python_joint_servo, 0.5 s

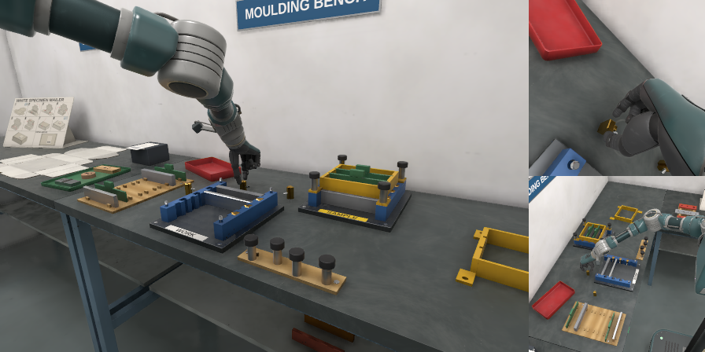R joints 67 31 -94 64 52 -35 43, 690 -141 47, 0 0 -100, 98 17 0, 13, tips 15 27 125, 15 68 125, 6 44 74, -10 40 66, -22 39 60. Torso joints 791. Base. Camera -46 -713 347, 79 53 -30, 54 -84 -3
arm.servo_j([1.170, 0.549, -1.645, 1.114, 0.908, -0.619, 0.749])
arm.gripper.move(0.013)
arm.move_thumb(0.015, 0.027, 0.125)
arm.move_index(0.015, 0.068, 0.125)
arm.move_middle(0.006, 0.044, 0.074)
arm.move_ring(-0.010, 0.040, 0.066)
arm.move_little(-0.022, 0.039, 0.060)
torso.move(0.791)
base.move(0.000, 0.000, 0.000)

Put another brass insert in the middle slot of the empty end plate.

arm.servo_j([1.154, 0.536, -1.643, 1.087, 0.908, -0.603, 0.741])
arm.gripper.move(0.001)
arm.move_thumb(0.015, 0.037, 0.125)
arm.move_index(0.015, 0.059, 0.125)
arm.move_middle(0.006, 0.043, 0.074)
arm.move_little(-0.021, 0.039, 0.060)
